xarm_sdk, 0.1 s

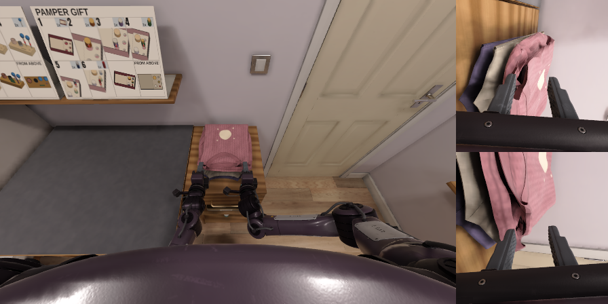R 513 -81 95, 96 0 -29, 29 0 96, 41. L 514 127 93, 96 0 -29, 29 -1 96, 40. Base. Head 0 54. Camera 126 -1 769, 58 0 -81, 0 -100 0
right.set_servo_cartesian([512.7, -81.1, 95.0, 106.7, 0.2, 89.9])
right.set_gripper_position(314)
left.set_servo_cartesian([513.7, 127.1, 93.0, 106.8, -0.3, 89.7])
left.set_gripper_position(310)
base.move(0.0, 0.0, 0.0)
head.move(0.0, 54.3)

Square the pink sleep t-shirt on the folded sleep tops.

right.set_servo_cartesian([524.3, -81.6, 93.9, 106.1, 0.2, 89.9])
left.set_servo_cartesian([523.3, 124.2, 92.9, 106.3, -0.2, 89.3])
base.move(0.2, 0.0, 0.0)
head.move(0.1, 54.4)
